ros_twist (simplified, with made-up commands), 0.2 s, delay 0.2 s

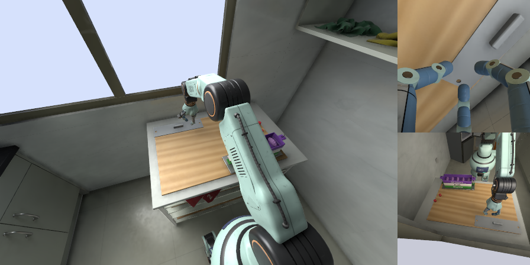R 665 30 932, 12 0 -99, 99 4 12, 34, tips 0 -25 146, 21 13 147, -21 12 147. Base. Camera 44 185 1552, 62 -21 -76, -32 -95 0

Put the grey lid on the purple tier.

twist: {linear: {x: 0.106, y: 0.138, z: -0.056}, angular: {x: 0.05, y: -0.02, z: -0.16}}
gripper: {position: 0.033}
thumb: {thumb_x: 0.000, thumb_y: 0.000, thumb_z: 0.000}
index: {index_x: 0.000, index_y: 0.000, index_z: 0.000}
middle: {middle_x: 0.000, middle_y: 0.000, middle_z: 0.000}
cmd_vel: {linear: {x: 0.000, y: 0.000}, angular: {z: 0.00}}
